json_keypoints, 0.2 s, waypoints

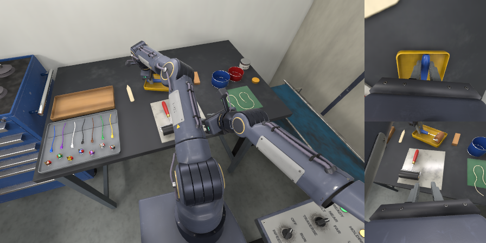R 159 435 160, -24 66 -71, 94 34 0, 30. L -14 868 23, 12 23 -97, 30 92 26, 20. Camera -13 76 671, 13 58 -81, 98 -22 0
{"right": {"points": [187.7, 355.2, 245.0, 135.3, 426.3, 160.0, 182.0, 443.3, 160.0]}, "left": {"points": [-28.1, 840.0, 139.0, -7.7, 886.4, 28.4, -19.7, 849.6, 18.0]}}

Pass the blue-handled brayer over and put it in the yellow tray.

{"right": {"points": [187.3, 355.3, 245.0, 135.6, 426.6, 159.9, 182.4, 443.2, 159.8]}, "left": {"points": [-28.3, 840.0, 139.9, -6.1, 890.5, 30.5, -20.8, 845.4, 17.7]}}
